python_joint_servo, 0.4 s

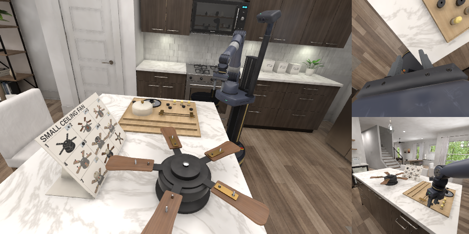R joints -30 23 88 1 60 -7, 448 231 183, 12 9 -99, 61 -80 0, 46. Torso joints 560. Base. Camera 1382 1207 614, -45 -76 -47, -88 47 7
arm.servo_j([-0.528, 0.399, 1.539, 0.019, 1.049, -0.131])
arm.gripper.move(0.046)
torso.move(0.560)
base.move(0.000, 0.000, 0.000)

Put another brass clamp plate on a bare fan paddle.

arm.servo_j([-0.525, 0.397, 1.541, 0.021, 1.049, -0.134])
base.move(0.023, -0.027, 0.032)
